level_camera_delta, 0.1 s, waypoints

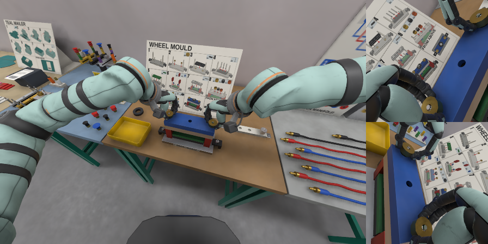R 100 318 260, 0 100 -2, -50 2 87, 22, tips 13 23 104, 20 57 105, 5 58 105. L -49 318 302, -1 100 0, -59 0 -81, 22, tips 14 -23 104, 20 -56 104, 5 -58 105. Base. Head 1 39. Camera 1302, 0 77 64, 100 0 0

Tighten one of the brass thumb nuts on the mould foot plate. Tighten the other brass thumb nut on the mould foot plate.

R499500500501555500486t502512497i499494499m501495498 L500499502500555499485t499489497i500504499m500507498 B500500500 E501500
